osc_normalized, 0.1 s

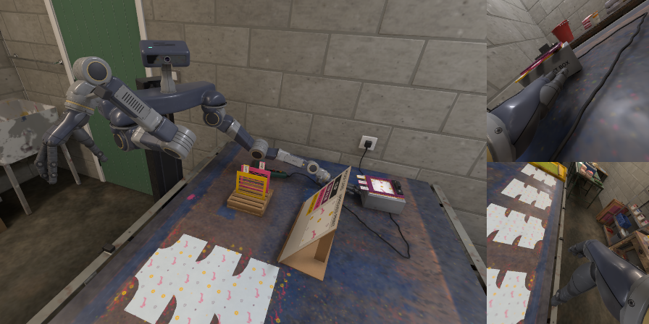R 385 -444 458, 14 7 -99, 12 -99 -5, 96, tips 15 -12 123, 21 106 124, 4 106 125, -13 107 122, -28 104 102. L 669 610 -19, 38 13 -92, -77 -51 -39, 26, tips 55 -104 74, 27 -143 97, 2 -146 105, -18 -145 97, -40 -124 85. Base. Camera 1017 -503 790, -61 61 -51, 69 73 5

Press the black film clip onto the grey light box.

[0.004, 0.003, 0.000, 0.000, 0.000, 0.000, -1.00, 0.000, 0.000, 0.000, 0.000, 0.000, 0.000, 0.000, 0.000, 0.000, 0.000, 0.000, 0.000, 0.000, 0.000, 0.000, 0.004, 0.004, -0.002, 0.000, 0.000, 0.000, 0.25, 0.000, 0.000, 0.000, 0.000, 0.000, 0.000, 0.008, 0.004, 0.009, 0.000, 0.000, 0.000, 0.000, 0.000, 0.000, 0.002, 0.001, -0.001]
